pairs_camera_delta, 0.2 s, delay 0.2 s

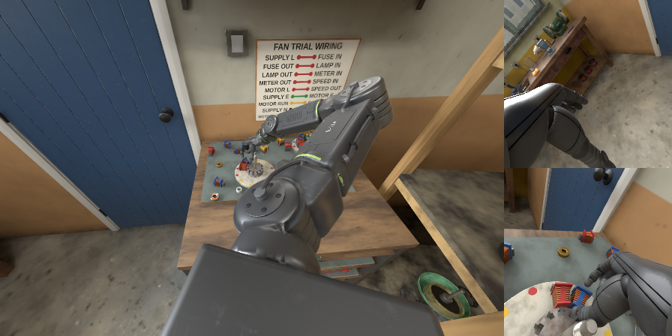R -23 -43 756, -18 83 52, -71 -48 52, 20, tips 12 16 104, 13 62 105, 5 36 60, -8 34 52, -19 33 47. L -506 399 71, 0 73 68, 97 18 -19, 81, tips 13 10 103, 18 -89 104, 3 -90 105, -11 -90 102, -24 -88 86. Base. Head -75 43. Camera 1406, 0 -73 -68

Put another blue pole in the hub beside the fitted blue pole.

R: position x=-31 y=-54 z=+13 rotation rx=+7.3 ry=+2.4 rz=-6.9 grip=+5 thumb thumb_x=+0 thumb_y=-3 thumb_z=+0 index index_x=-1 index_y=+3 index_z=+0 middle middle_x=+0 middle_y=+0 middle_z=+1 ring ring_x=+0 ring_y=+0 ring_z=+3 little little_x=+1 little_y=+0 little_z=+1 | L: position x=+0 y=+0 z=+0 rotation rx=+0.1 ry=+0.0 rz=+0.1 | base forward=+0 left=+0 turn_left=+0.0 | head pan=+0.1 tilt=+0.0
